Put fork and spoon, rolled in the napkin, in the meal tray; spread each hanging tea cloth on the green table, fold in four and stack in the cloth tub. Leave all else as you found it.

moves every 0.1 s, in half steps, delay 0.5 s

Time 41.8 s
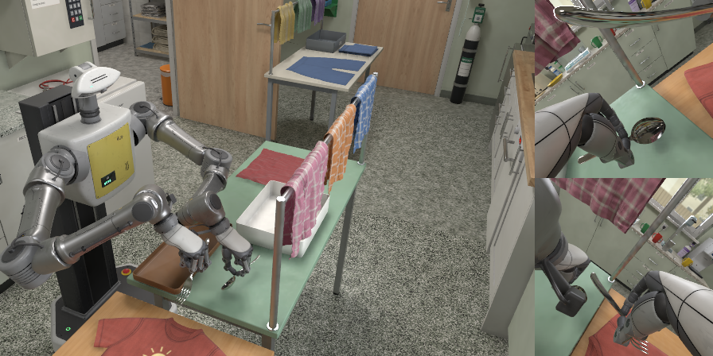C531 R458716487500600500592500461000t518543623i520561624m507549567r489547560e357696468 L486742515500600500409500542000t518457622i519442623m507452570r489454562e463705616

R466506517 L468496557503494501500e516502530
R468506517 L470496558503494501500
R470504518 L472496557501494502500
R473504519 L475496559501494502500e516500535
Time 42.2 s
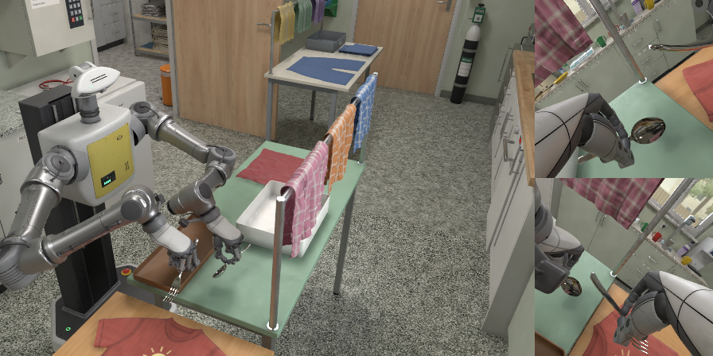C531 R450718489500600500592500461000t518543623i520561624m507549567r489547560e350695466 L478738524500600499408501539000t518457622i519442623m507452570r489454562e468703623

R473504519 L477498560e523468539
R473506519 L480496561502494499500e526446542
R476504518 L481496563502494499500e523442539
R478504518 L482496562503494501500e521434539
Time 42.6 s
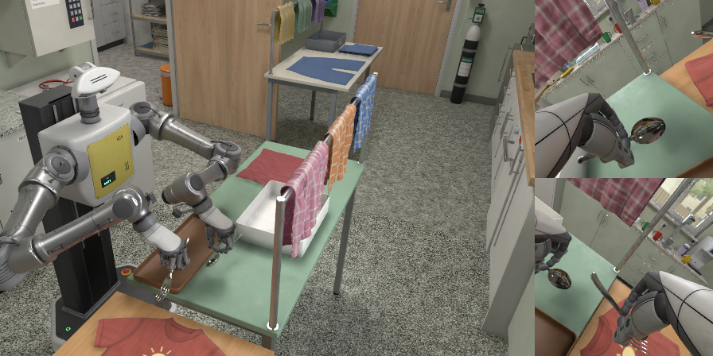C531 R443720492500600500592500461000t518543623i520561624m507549567r489547560e344694466 L472737535500600499406501535000t518457622i519442623m507452570r489454562e472705630

R481504519 L485498564501494502500e519430540
R482504521 L487498563501494502500t500495498i500503500e517432541
R484502522 L489496564t500495498e514446544
R486502521e498500501 L491496564503496501500t500495497e507448542
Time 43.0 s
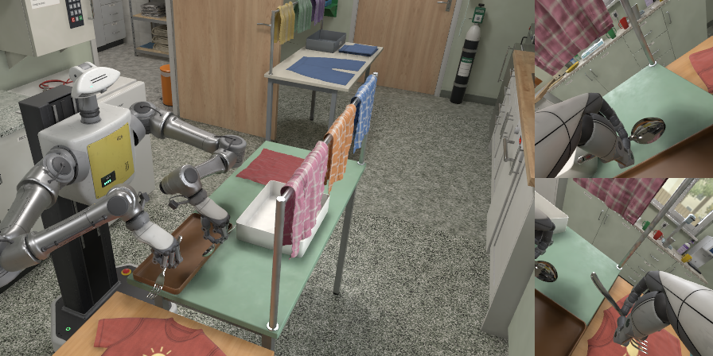C531 R438721496500600500592500461000t518543623i520561624m507549567r489547560e340693466 L467737547501600499405501531000t518457622i519442623m507452570r489454562e476697639

R488506521 L492500566503494501500e508462544
R490506520 L493500563
R494498519 L495494556501496502500t500494498i501504498
R495500518 L497498549501496502500t500497500i501505497
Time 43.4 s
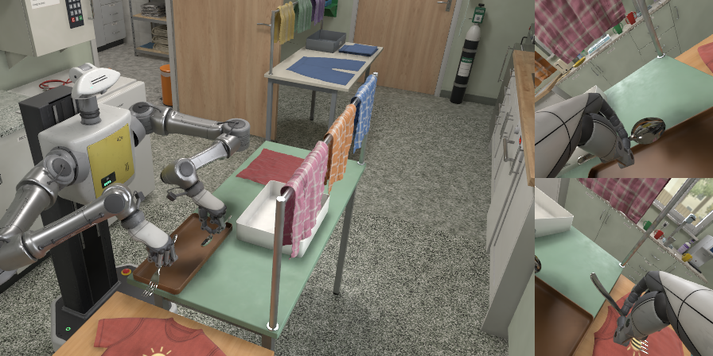C531 R434722499500600500592500461000t518543623i520561624m507549567r489547560e338692466 L464737559501600499404501528000t518457622i519442624m507452570r489454562e480684648

R496500514 L498498539t500497500
R497500509 L500498525502498499500
L498500513t500497499
Lt500497499
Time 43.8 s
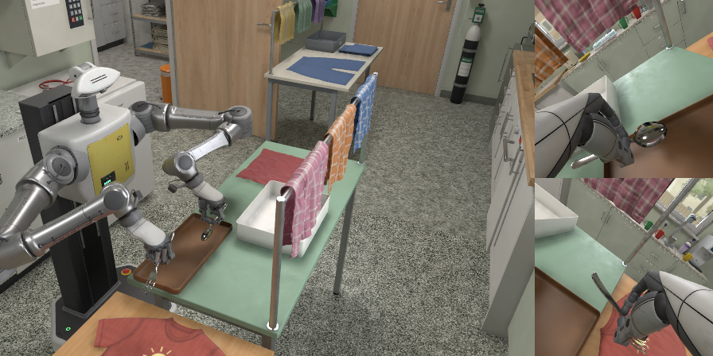C531 R432724503500600500592500461000t518543623i520561624m507549567r489547560e338694466 L463737572500600500403500525000t519455621i519443624m507452570r489454562e481679658

Lt500497499
Lt500499500i501503499
Lm500500502r500500502
Lr500501502 B500503500
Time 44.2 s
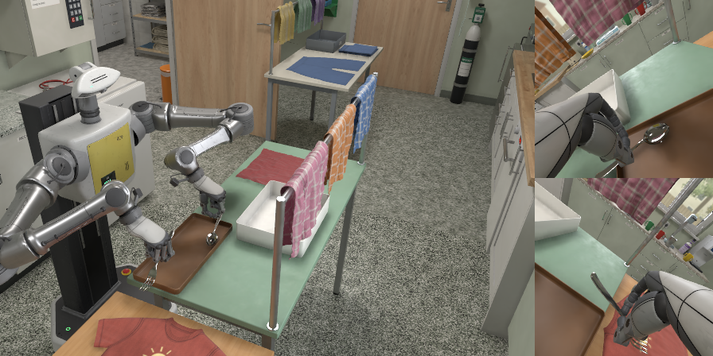C531 R431724505500600500592500461000t518543623i520561624m507549567r489547560e339694466 L463737578500600500403500523000t519455622i519443624m507452570r489454562e482680662

Li500503498m500501503r500501502 B499510500
Lr500501502 B498519500
B498528500
Lr500500501 B497536500
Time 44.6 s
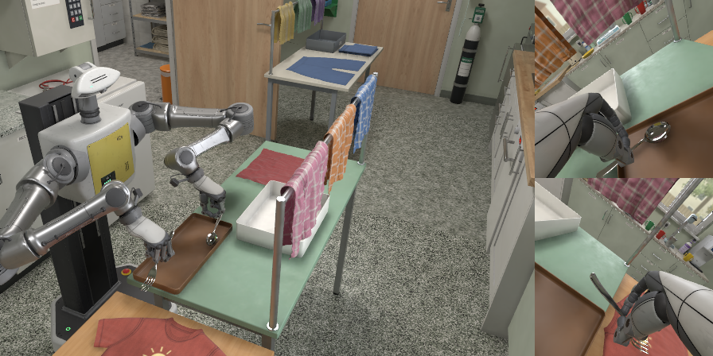C531 R431724505500600500592500461000t518543623i520561624m507549567r489547560e339694466 L463737579500600500403500523000t519456622i520443624m507452570r489454562e482680662

B496543500
B495550500
B495557501
B495562501
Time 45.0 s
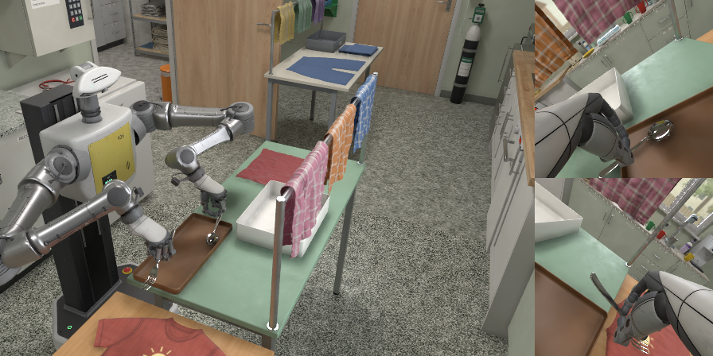C531 R433724509500600500592500461000t518543623i520561624m507549567r489547560e342694472 L464737583500600501403500523000t519456622i519443624m507453573r489456565e484680669

B495567500
Li500502499 B494570500
B494573500
Li501502499 B494574501
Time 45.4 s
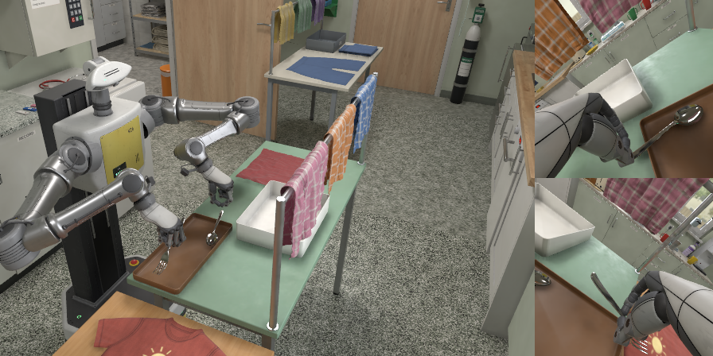C531 R439724527500600500592500461000t518543623i520561624m507549567r489547560e348694491 L470737601500600501403500523000t519456622i519443624m507453573r489456565e490680688

B494575501
B493575501
B493573500
B494570500
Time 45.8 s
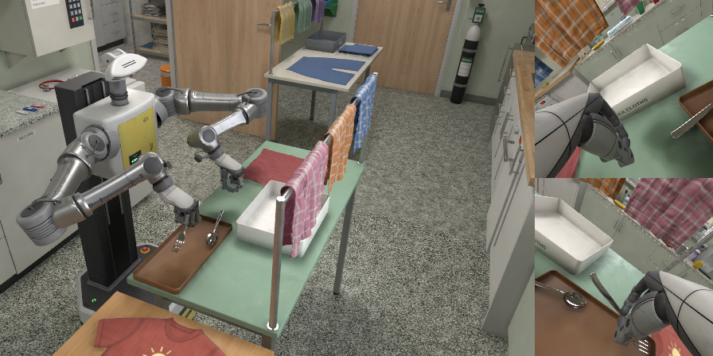C531 R448724554500600500592500461000t518543623i520561624m507549567r489547560e357694518 L479737628500600500403500523000t519456622i519443624m507453573r489456565e499680715

B495566500
B495561501
B495555501
B496550500
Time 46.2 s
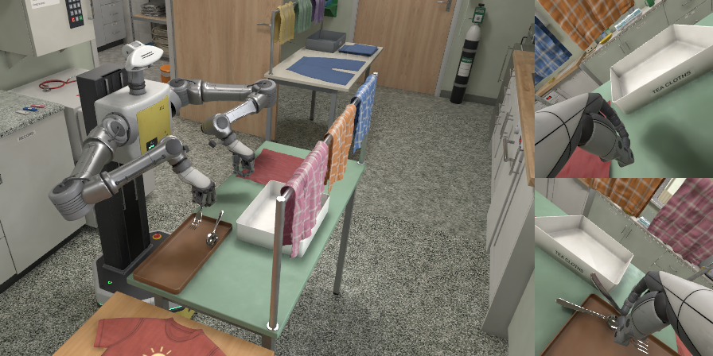C531 R457724584500600500592500461000t518543623i520561624m507549567r489547560e366694548 L489737657500600500403500522000t519456622i520443624m507453573r489456565e508680744

B497542500
B497535500
B497526500
B498518500
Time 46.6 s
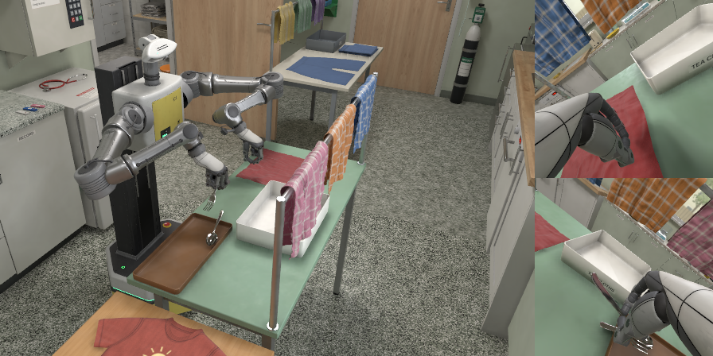C531 R466724609500600500592500461000t518543623i520561624m507549567r489547560e374694572 L497737683500600500403500522000t519456622i520443624m507453573r489456565e516680769

B499508500
hold
hold
R502498508 L502496508
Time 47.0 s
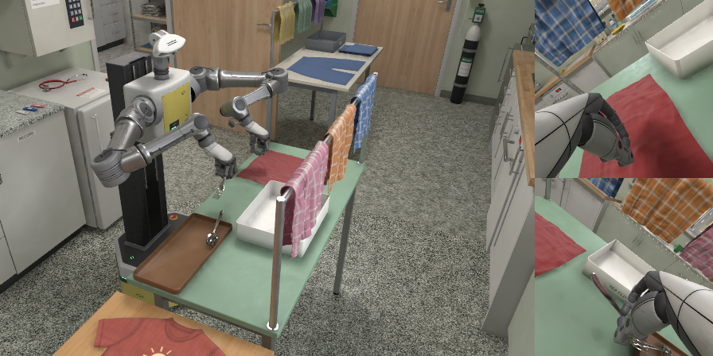C531 R471724625500600500592500461000t518543623i520561624m507549567r489547560e379694586 L502737699500600500403500522000t519456622i520443624m507453573r489456565e521680783

R511496522 L509494520500502500500
R520496536 L515492533500504500500
R527498544 L521490539498506501500
R535498550 L528486548498506501500
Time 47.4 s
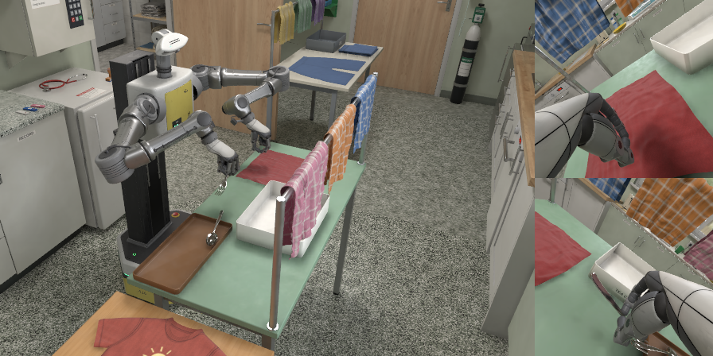C531 R472724628500600500592500461000t518543623i520561624m507549567r489547560e379694588 L503737702500600500403500522000t519456622i520443624m507453573r489456565e521680785

R541498554 L532484553500506500500i500503498
R544498557 L532484555500508500500
R544500557 L532484555500508500500e488486580
R546500557e587520528 L534484554500508500500e484486579
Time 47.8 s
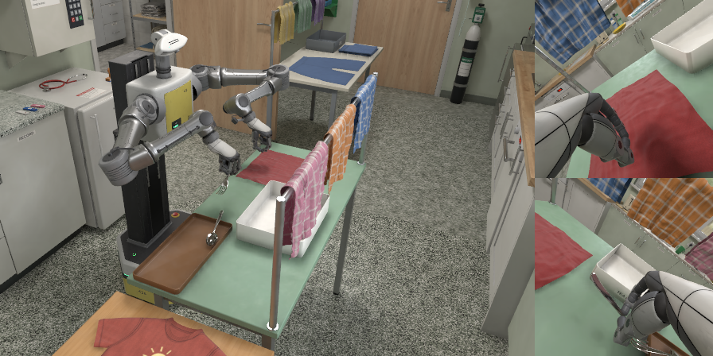C531 R474724632500600500592500461000t518543623i520561624m507549567r489547560e388696589 L505736706500600501403500524000t519456622i520443624m507453573r489456565e521679793

R547500554 L536486553500506500500e480484576
R549502553 L536488551500508500500
R549500553 L535486550500508500500
R550500551e566484529 L533486548500508500500
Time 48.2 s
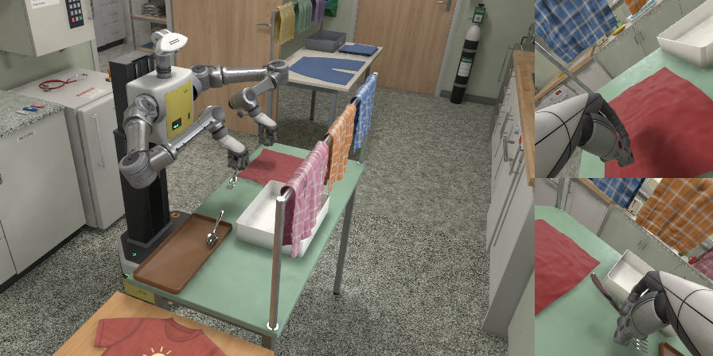C531 R483724643500600500592500461000t518543623i520561624m507549567r489547560e405699592 L512733716500600500404500529000t519456622i520443624m507453573r489456565e520677809

R552502550e562478528 L534486548500506500500
R552502548 L536486545500506500500
R551504547 L535488543
R554504543 L534490541499502498500
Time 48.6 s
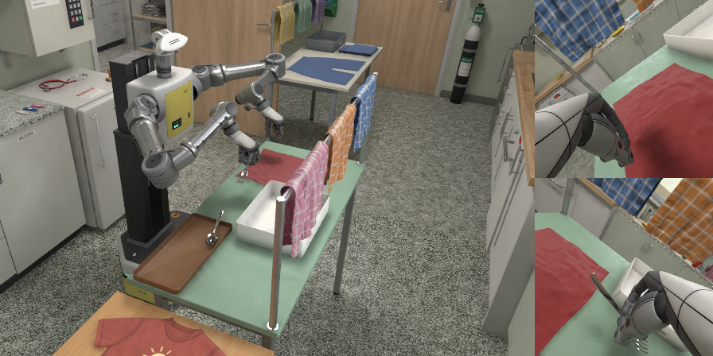C531 R493725654499600500592500461000t518543623i520561624m507549567r489547560e422702599 L519730726500600500406500535000t519456622i520443624m507453573r489456565e515674824

R555506541 L536490539
R555508539 L535488537i500502499
R557510538 L535488537
R558512536e543514543 L535490535500500500500
